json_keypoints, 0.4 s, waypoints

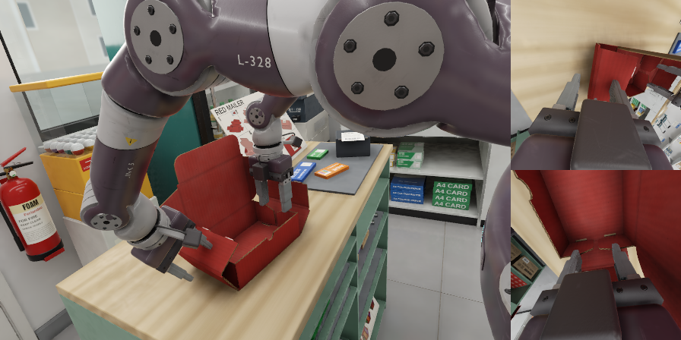R 574 -52 73, 1 0 -100, 100 3 1, 59. L 569 199 74, 12 -53 -84, 2 -84 54, 57. Base. Camera 117 446 432, 67 -65 -37, -73 -67 -14
{"right": {"points": [573.2, -51.4, 193.0, 534.7, -52.7, 72.8, 613.4, -50.4, 73.3]}, "left": {"points": [555.5, 263.0, 174.4, 570.0, 166.9, 94.2, 568.6, 231.6, 53.1]}, "base": [0.0, 0.0, 0.000]}

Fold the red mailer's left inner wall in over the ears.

{"right": {"points": [573.9, -51.6, 183.1, 533.6, -53.0, 63.3, 613.0, -50.7, 62.8]}, "left": {"points": [560.5, 228.8, 177.2, 566.1, 142.2, 88.6, 565.0, 196.6, 57.5]}, "base": [-0.1, 0.0, 0.000]}
